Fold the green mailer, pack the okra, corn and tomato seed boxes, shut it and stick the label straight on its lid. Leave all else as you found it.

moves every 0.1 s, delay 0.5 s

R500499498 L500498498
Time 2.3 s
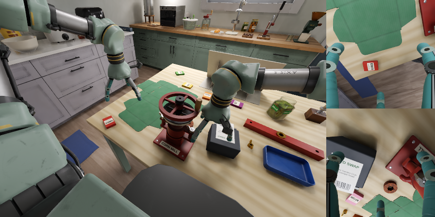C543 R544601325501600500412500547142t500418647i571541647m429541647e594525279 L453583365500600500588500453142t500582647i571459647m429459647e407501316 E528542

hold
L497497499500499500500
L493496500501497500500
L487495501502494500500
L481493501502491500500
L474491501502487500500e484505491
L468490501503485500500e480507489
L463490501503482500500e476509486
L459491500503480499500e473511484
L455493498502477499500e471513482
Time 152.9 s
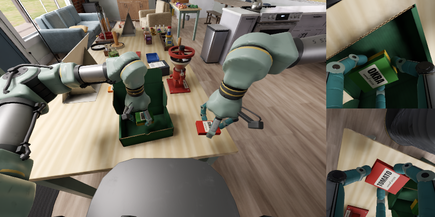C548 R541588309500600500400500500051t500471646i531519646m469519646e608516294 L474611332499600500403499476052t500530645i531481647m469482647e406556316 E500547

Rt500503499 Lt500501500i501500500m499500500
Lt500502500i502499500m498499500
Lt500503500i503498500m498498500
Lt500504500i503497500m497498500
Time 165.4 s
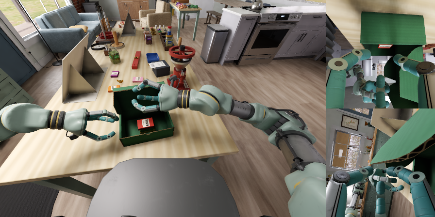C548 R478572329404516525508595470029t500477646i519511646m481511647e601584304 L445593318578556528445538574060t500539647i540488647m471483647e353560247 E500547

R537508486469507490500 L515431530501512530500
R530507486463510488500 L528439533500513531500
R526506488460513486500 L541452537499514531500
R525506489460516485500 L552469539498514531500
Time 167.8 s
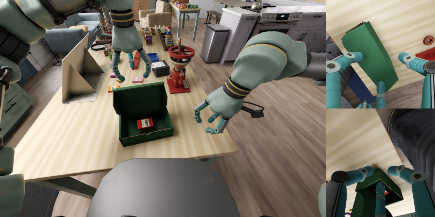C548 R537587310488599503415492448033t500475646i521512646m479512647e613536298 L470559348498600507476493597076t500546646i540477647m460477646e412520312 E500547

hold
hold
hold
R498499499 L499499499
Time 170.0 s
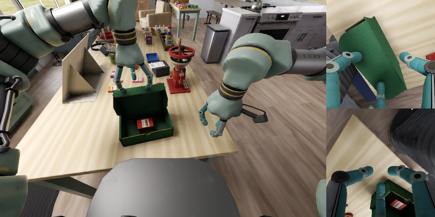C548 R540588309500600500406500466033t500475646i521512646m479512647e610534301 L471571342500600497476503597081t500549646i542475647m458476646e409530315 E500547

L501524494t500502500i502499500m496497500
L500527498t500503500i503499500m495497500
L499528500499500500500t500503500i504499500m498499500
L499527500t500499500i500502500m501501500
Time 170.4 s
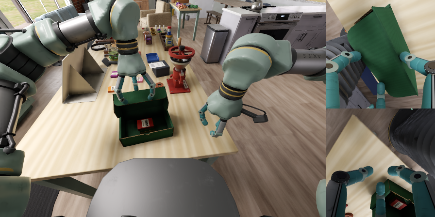C548 R540588309500600500406500466033t500475646i521512646m479512647e610534301 L474575332504599484476517596086t500551646i544474646m456475646e409536316 E500547

L499523498504500501500t500493500i493506500m508505500
L500518496509501502500t500491500i491507500m510506500
L500515495513501503500
L501514494515501503500e498510500
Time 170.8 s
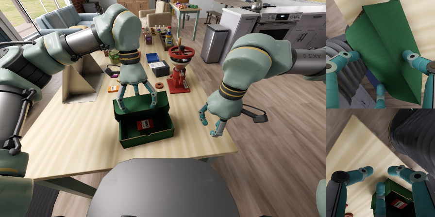C548 R540588309500600500406500466033t500475646i521512646m479512647e610534301 L474582329505598479476521595094t500555646i546472646m452472646e408542317 E500547

L501514494515500503500
L501514494515500503500t500493500i492506499m506504499
L501513495515500504500
L501513495515500504500t500493500i492506499m506504499
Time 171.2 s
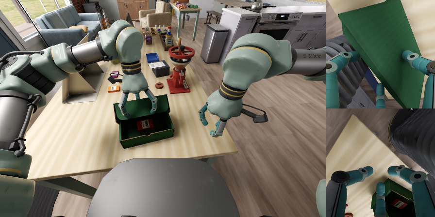C548 R540588309500600500406500466033t500475646i521512646m479512647e610534301 L474589329504599484476517596084t500551646i542474646m458475646e407545317 E500547

L501514495515500504500
L501515495515500503500
L501515496515500503500
L500515496514500503500
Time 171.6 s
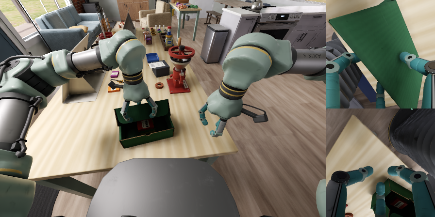C548 R540588309500600500406500466033t500475646i521512646m479512647e610534301 L475593328500600500476500597075t500547646i538476646m462477646e407547317 E500547

L500511497510500502500
Lt500494500i494505500m505504500
hold
hold
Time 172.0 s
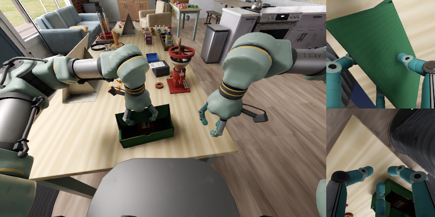C548 R540588309500600500406500466033t500475646i521512646m479512647e610534301 L475597327496599516476483596068t500543646i535478646m465479646e408547318 E500547

hold
Lt500495499i497504499
L500501499t500496499i498503499
L501505494500499500500t500499500i499501500m500501500
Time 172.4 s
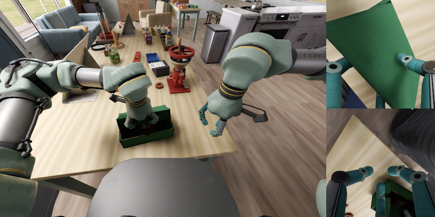C548 R540588309500600500406500466033t500475646i521512646m479512647e610534301 L475600326493596526476473593064t500542646i533479646m466480646e409548318 E500547

L503510487t500501500i501499500m499499500
L504514484500498501500t500501500i502499500m498499500
L504515484498499500500
L503509487493499498500t500498500i502500500m498500500
L502503489486500496500t500501500i507498500m493498500
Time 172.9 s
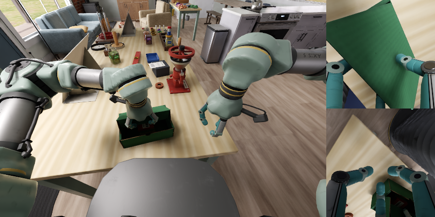C548 R540588309500600500406500466033t500475646i521512646m479512647e610534301 L475600326493596527476472593061t500541646i531480646m468481646e410548318 E500547

L502498491481500495500i509498500m492499500
L501496492478500494500t500501500i511498500m490498500
L501497493478500494500i510499500m491499500
L501498494478500494500t500499500i509499499m492499500
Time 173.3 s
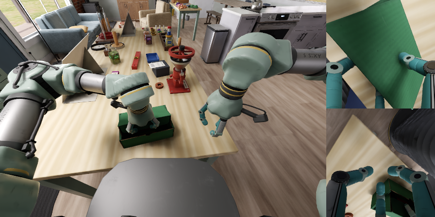C548 R540588309500600500406500466033t500475646i521512646m479512647e610534301 L476604322493596527475472593069t500548646i533478646m466478646e412551319 E500547

L501501495478500494500i503499500
L500502497480500494500t500497500i498500500m500500501
L500505498484500495500t500493500i491504500m509504500
L500508499490500497500t500486499i483509498m519509498
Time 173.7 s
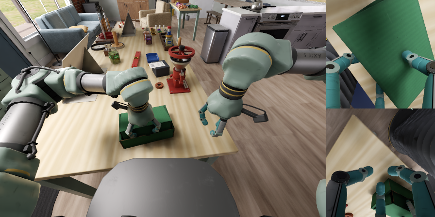C548 R540588309500600500406500466033t500475646i521512646m479512647e610534301 L477604319497600509474491596086t500554646i543474647m457474646e409555318 E500547

L500510499493500498500t500479497i475514495m526514494
L500509499t500503501i505497501m495497501
L499507499t500511502m487492502
Lt500516502
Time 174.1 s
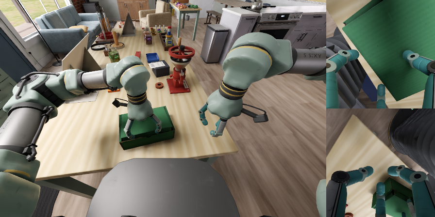C548 R540588309500600500406500466033t500475646i521512646m479512647e610534301 L478605317503599487474514596092t500554646i546474646m452474647e407560317 E500547

L499504500499500500500t500518502
Lt500519502
Lt500520502
Lt500522501
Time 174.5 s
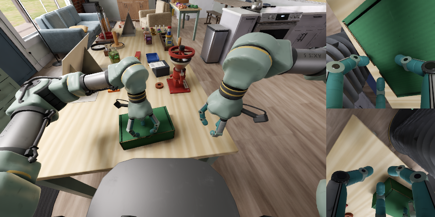C548 R540588309500600500406500466033t500475646i521512646m479512647e610534301 L478607317506598479474521594062t500539645i534481646m466481646e407562317 E500547

Lt500523501
Lt500522500
Lt500520500
Lt500521500
